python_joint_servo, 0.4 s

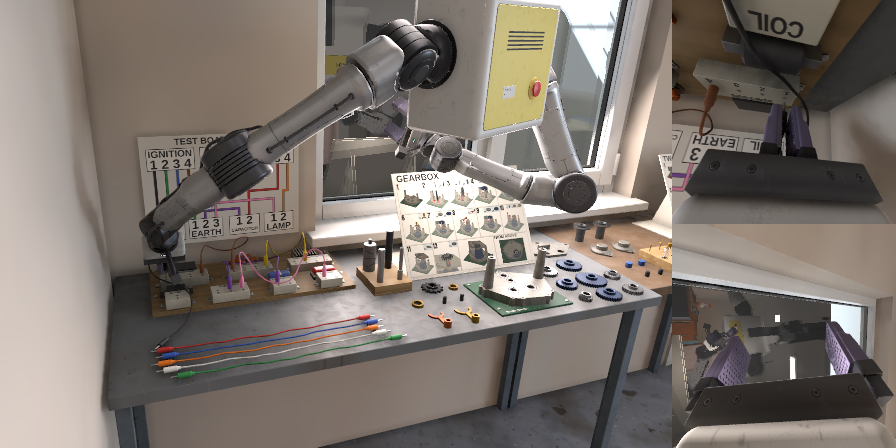R joints -33 6 -35 139 34 18 6, 283 -63 1185, 85 20 48, -52 38 76, 94. L joints 32 55 -60 60 99 -29 -44, 531 508 837, 49 -23 -84, 43 90 0, 9. Torso joints 502. Base. Camera -616 1082 1411, 65 -67 -35, -71 -70 3
right.servo_j([-0.578, 0.103, -0.607, 2.427, 0.597, 0.310, 0.100])
right.gripper.move(0.094)
left.servo_j([0.554, 0.963, -1.055, 1.052, 1.736, -0.510, -0.772])
left.gripper.move(0.009)
torso.move(0.502)
base.move(0.000, 0.000, 0.000)

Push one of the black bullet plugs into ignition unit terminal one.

left.servo_j([0.540, 0.951, -1.033, 1.033, 1.766, -0.509, -0.825])
left.gripper.move(0.000)
